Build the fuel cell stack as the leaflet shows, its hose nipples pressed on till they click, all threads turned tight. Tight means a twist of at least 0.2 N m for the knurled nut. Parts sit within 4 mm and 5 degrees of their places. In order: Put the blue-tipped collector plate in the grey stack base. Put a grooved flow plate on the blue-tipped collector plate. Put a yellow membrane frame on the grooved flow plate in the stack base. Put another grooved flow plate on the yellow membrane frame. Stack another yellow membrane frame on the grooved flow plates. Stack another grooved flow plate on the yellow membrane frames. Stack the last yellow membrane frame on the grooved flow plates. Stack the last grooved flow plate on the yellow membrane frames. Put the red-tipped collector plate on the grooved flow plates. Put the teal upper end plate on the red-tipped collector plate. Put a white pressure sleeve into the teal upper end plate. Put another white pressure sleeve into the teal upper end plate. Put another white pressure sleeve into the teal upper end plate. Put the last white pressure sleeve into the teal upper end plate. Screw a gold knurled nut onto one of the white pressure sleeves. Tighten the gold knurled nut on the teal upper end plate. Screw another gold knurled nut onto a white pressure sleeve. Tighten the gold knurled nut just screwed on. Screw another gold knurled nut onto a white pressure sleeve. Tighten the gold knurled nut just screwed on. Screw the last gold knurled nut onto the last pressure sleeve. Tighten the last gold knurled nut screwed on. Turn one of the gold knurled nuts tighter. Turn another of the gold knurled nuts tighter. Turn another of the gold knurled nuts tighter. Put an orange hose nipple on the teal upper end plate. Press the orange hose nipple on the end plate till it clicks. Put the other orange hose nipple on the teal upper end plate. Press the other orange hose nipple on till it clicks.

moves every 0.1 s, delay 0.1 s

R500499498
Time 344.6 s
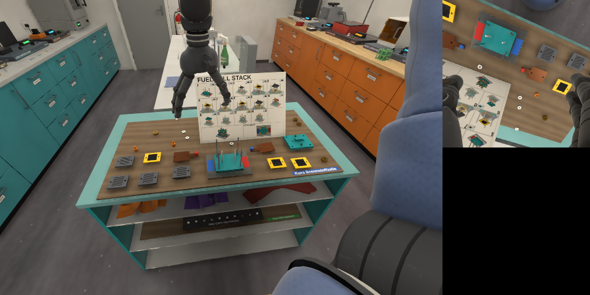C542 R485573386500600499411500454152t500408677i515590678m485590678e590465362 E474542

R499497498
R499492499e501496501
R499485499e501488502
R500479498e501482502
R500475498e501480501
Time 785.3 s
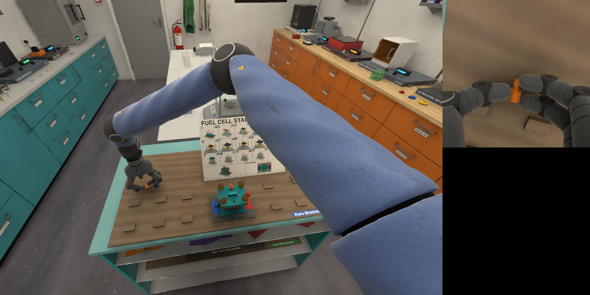C542 R414678377500600500588500547010t500482658i515513660m485515660e509538365 E496542

R498497499500492500500e501506501
R500499499500497500500
R500499499
hold
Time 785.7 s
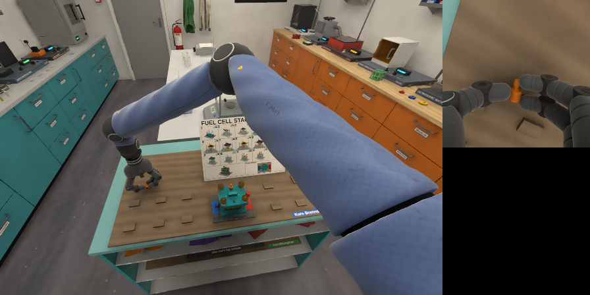C542 R413677377500600500582500557010t500482658i515513660m485515660e508537365 E496542

R500499499501500501500
R500499498506500504500
R501499497512500508500
R502499497515500510500
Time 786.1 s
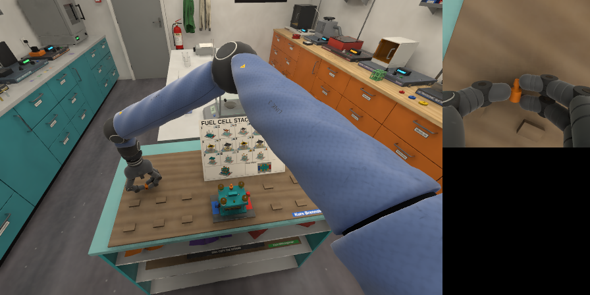C542 R413678377496600505582500557010t500482658i515513660m485515660e510537366 E496542

R502498497515500511500
R501498497515500511500
R501498497515500511500
R501499497516500510500
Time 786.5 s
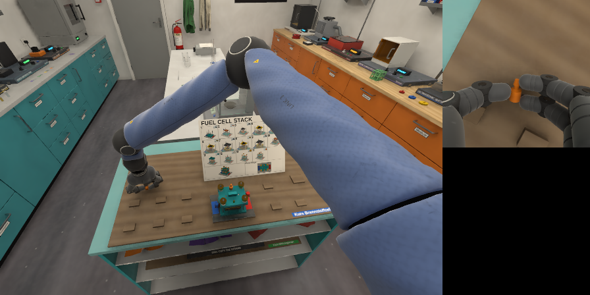C542 R413677376480594526582501557010t500482658i515513660m485515660e518535368 E496542

R501499498516500510500
R500499497515500511500
R501500497515500511500e514519505
R501500497515500510500e516531507
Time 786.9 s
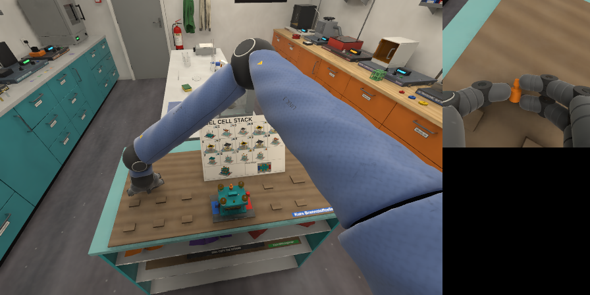C542 R413677377467582546582501557010t500482658i515513660m485515660e521536370 E496542

R501501498515500510500
R500500498516500511500e505521503
R500500497516500511500e505521502
R500501496516500510500e502521500
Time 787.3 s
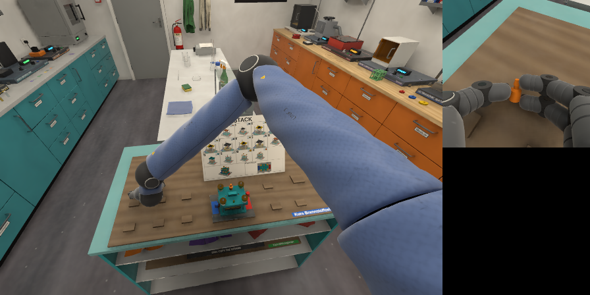C542 R413677376455565562582502557010t500482658i515513660m485515660e525546371 E496542

R501503497516500510500e484506495
R501504498516500511500
R500503498515500510500
R499500499510500506500
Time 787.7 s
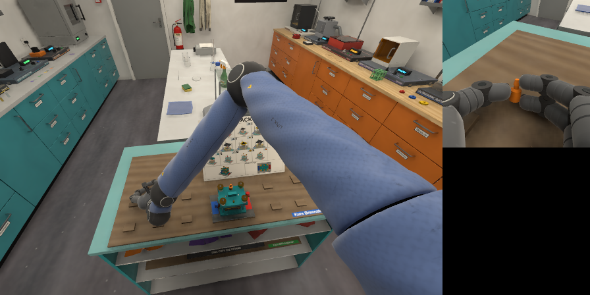C542 R413678376447542574582502558010t500482658i515513660m485515660e518549370 E496542

hold
hold
hold
Rt500501500
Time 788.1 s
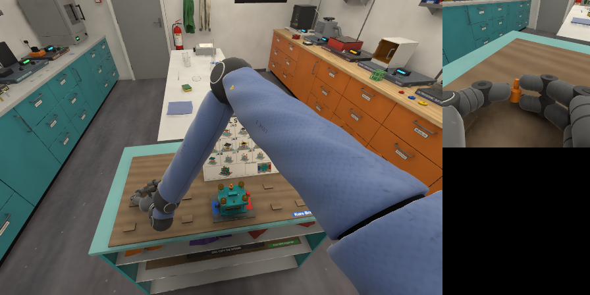C542 R413678376446536576582501558010t500482658i515513660m485515660e508546366 E496542

Ri500499500m500499500
Rt500499500i500501500m500501500
Rt500498500i500503500m500502500
Rt500496500i500504500m500504500
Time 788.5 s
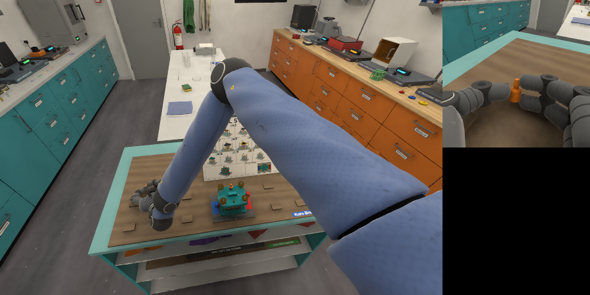C542 R413678376446536576582501558011t500481659i515513660m485516660e509546366 E496542

Rt500495500i500505500m500505500
Rt500493500i500510500m500508500
Rt500495500i500509500m500507500
hold
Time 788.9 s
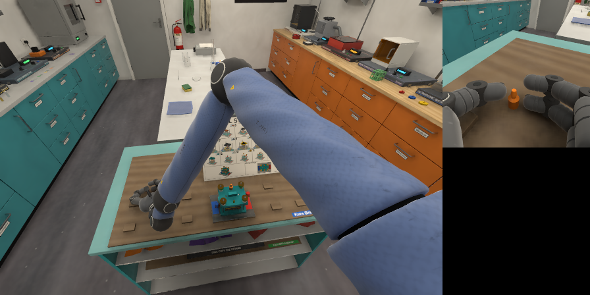C542 R413678376446536576582501557025t500474659i515521660m485522660e508546366 E496542

hold
hold
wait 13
R500493499
R500487499
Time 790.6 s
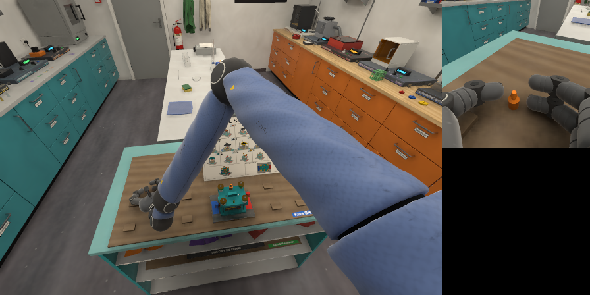C542 R413678376446536576582501558030t500472659i515525660m485525660e509546366 E496542

R500479499e513491505
R499475499e517490505
R500476499e517491505
R499481498499499500500e518493505
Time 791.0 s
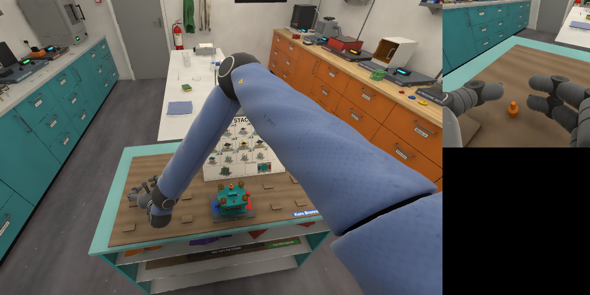C542 R413670376446536576582501557030t500472659i515525660m485525660e515543368 E496542

R498488499494500496500e532508509
R498494500488500492500e550526512
R499497500486500490500e552539511
R500497501485500490500
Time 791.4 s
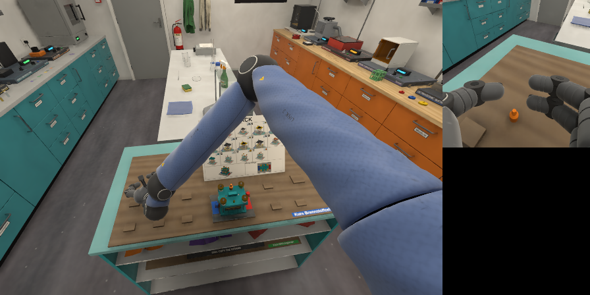C542 R413665376448546572582501557030t500472659i515525660m485525660e529548373 E496542

R499497501485500490500
R498497501485500490500
R497497500485500489500
R497498500485500489500
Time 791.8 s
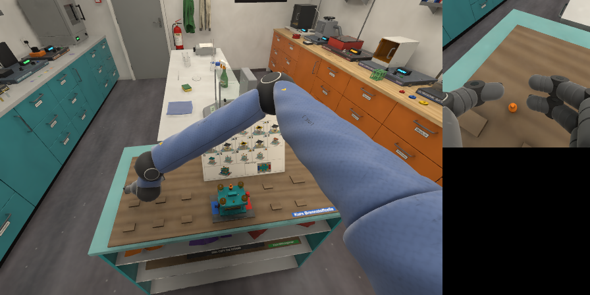C542 R413665376457567560582502557030t500472659i515525660m485525660e540558374 E496542

R498498501485500489500
R499498501485500489500
R498497501485500490500
R498498501485500490500e484484498
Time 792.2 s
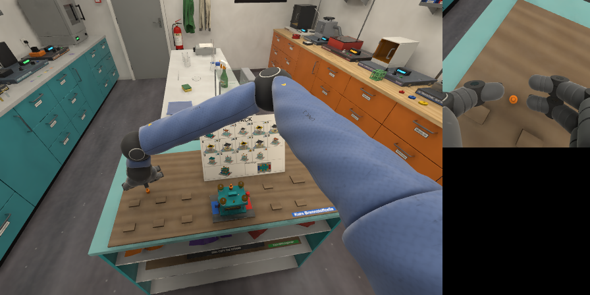C542 R413665377469584543582501557030t500472659i515525660m485525660e536554374 E496542

R498498501485500489500
R498498501485500489500
R497499500484501489500
R498499501485500489500
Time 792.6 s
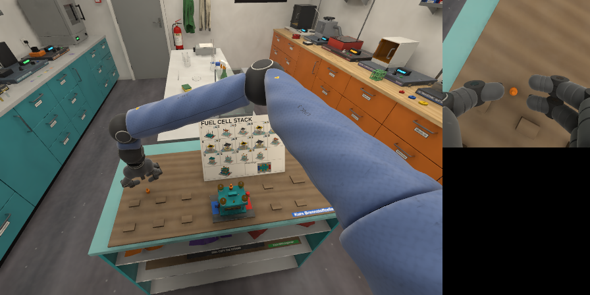C542 R413665377482595524582501557030t500472659i515525660m485525660e529549373 E496542

R498499501485500489500e469491492
R498499501486500490500e466486490
R498497500491500494500
R499498499
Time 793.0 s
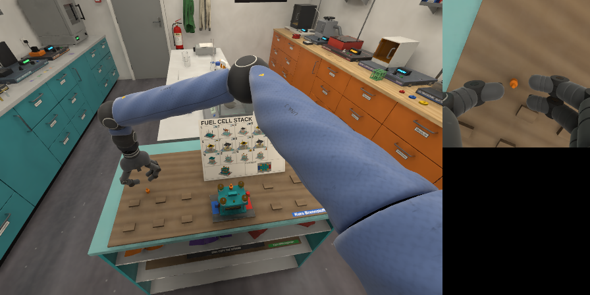C542 R413665377498600502582501557030t500472659i515525660m485525660e518545369 E496542

hold
R501499499
hold
hold
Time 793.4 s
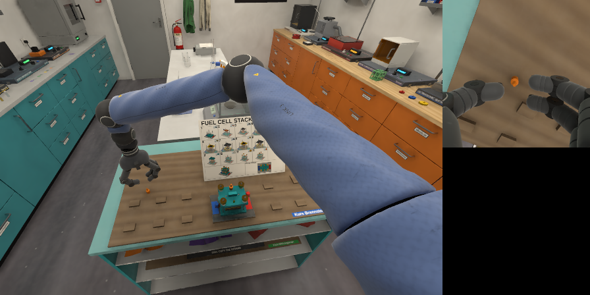C542 R413665377499600500582501557030t500473659i515525660m485525660e516545369 E496542

Rt500498503i500503503m500503503
Rt500485513i500516513m500516513
Rt500464520i500540520m500540520
Rt500448515i500550515m500550515
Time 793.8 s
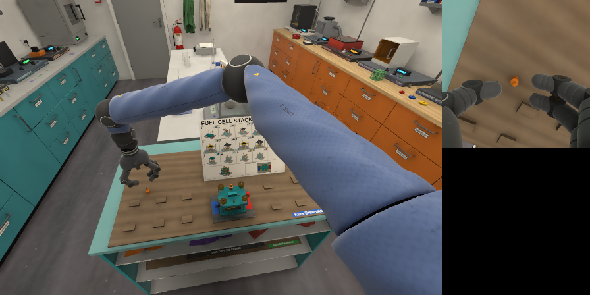C542 R413665377499600500582501557049t500464668i515535669m485535669e516545369 E496542

Rt500453505i500543506m500543506
Ri500524499m500524499
Rt500487497i500514497m500514497
Rm500507498
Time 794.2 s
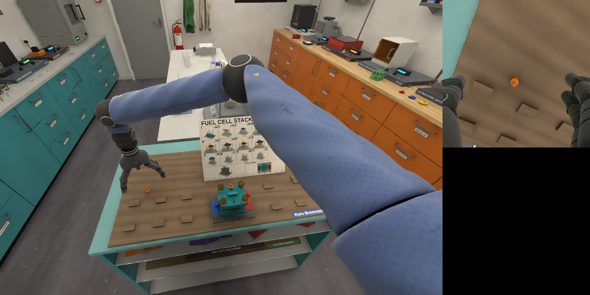C542 R413665377499600500582501557151t500411678i515584680m485584680e516545369 E496542

Ri500505499
Rt500508500i500492500m500491500e498495499
Rt500512500i500488500m500488500
R500498498500499500500t500511500i500489500m500489500e496489498
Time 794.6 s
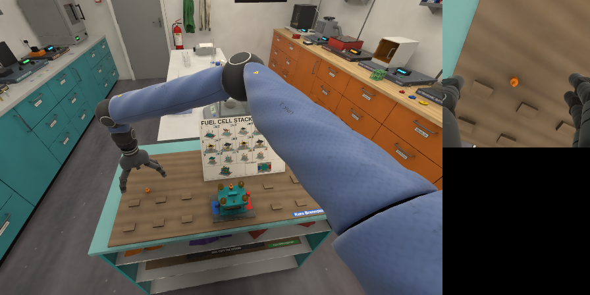C542 R413664377499600500582501557148t500413677i515584679m485584679e516543368 E496542

R500498498500497500500t500509499i500490499m500490499e496486498
R500498498500496500500t500506500i500489500m500489500e496489498
R500499497500496500500t500506500i500489500m500489500e498496499
R500498498500496500500t500506500i500488500m500488500e500500500
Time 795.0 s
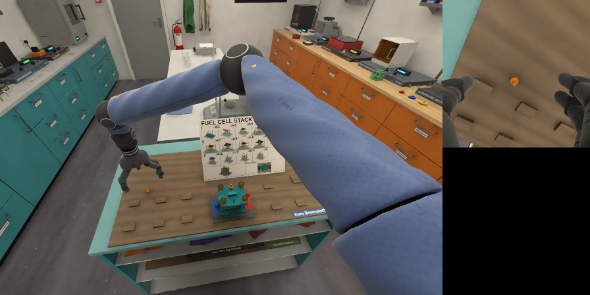C542 R413665376499600500580501560122t500425677i515570678m485570678e514539368 E496542

R501497499500496500500t500507500i500488500m500488500
R501498498500496500500t500508500i500488500m500488500
R500498497500496500500t500508500i500488500m500488500
R500498497500496500500t500509500i500488500m500488500
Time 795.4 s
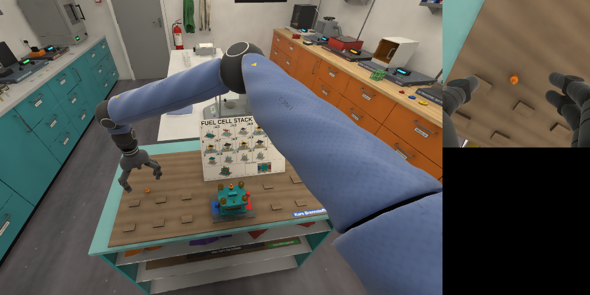C542 R413664376499600500576501565100t500434677i515556678m485556678e515538368 E496542

R501498497500496500500t500509500i500488500m500488500
R501498498500496500500t500509500i500488500m500488500
R501498498500496500500t500509500i500488500m500488500
R501498497500496500500t500509500i500488500m500488500
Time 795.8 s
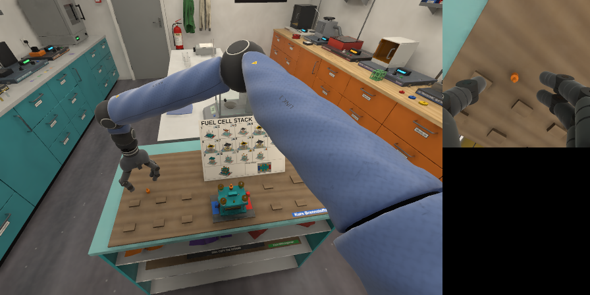C542 R414664375499600499572501569075t500444677i515542678m485541678e515537368 E496542

R501498497500496500500t500511500i500488500m500488500
R500499497500496500500t500512500i500488500m500488500
R500499498500496499500t500512500i500488500m500489500
R501499498500496499500t500513500i500494500m500494500
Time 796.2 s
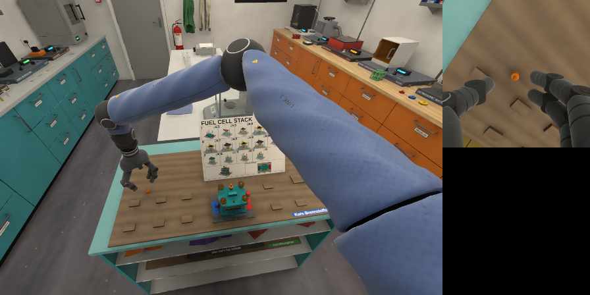C542 R414664374499600499568501574047t500458677i515527678m485527678e515536368 E496542

R501499497500496500500t500513500i500495500m500496500
R501499497500496500500t500514500i500498500m500498500
R501499498500496500500t500502499i500497499m500497499
R500500498500496500500t500503498i500496499m500496499
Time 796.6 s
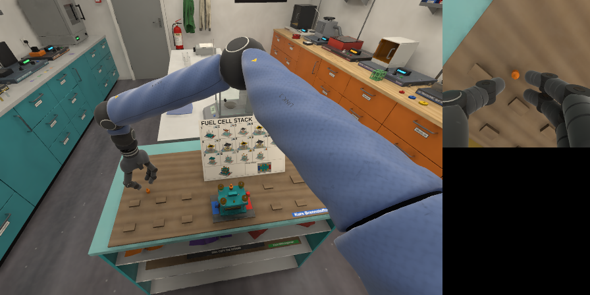C542 R414664374500600499563501578026t500473677i515521678m485522678e514535367 E496542

R500500498500496500500t500503499i500499500m500499500
R500500498500496500500t500507499i500498499m500498499
R500500498501496500500
R500500498501496500500
